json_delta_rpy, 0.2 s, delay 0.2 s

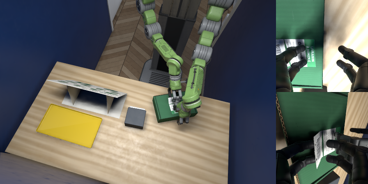R 538 120 96, 54 27 -80, 72 35 60, 20, tips 18 -20 130, 18 16 131, -18 16 131, -18 -19 131. L 630 166 93, -2 -1 -100, 90 43 -2, 71, tips 19 43 146, 18 -44 145, -18 -43 145, -18 44 145. Base. Camera 1019 -11 1101, -42 -10 -90, -27 96 2

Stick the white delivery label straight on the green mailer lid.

{"right": {"position": {"x": 0.4, "y": 0.3, "z": 0.8}, "grip": 0.07, "thumb": {"thumb_x": -0.3, "thumb_y": 6.7, "thumb_z": -2.2}, "index": {"index_x": 0.0, "index_y": -7.2, "index_z": -3.0}, "middle": {"middle_x": 0.0, "middle_y": -7.2, "middle_z": -3.0}, "ring": {"ring_x": 0.0, "ring_y": 7.6, "ring_z": -2.5}}, "left": {"grip": 0.44}}
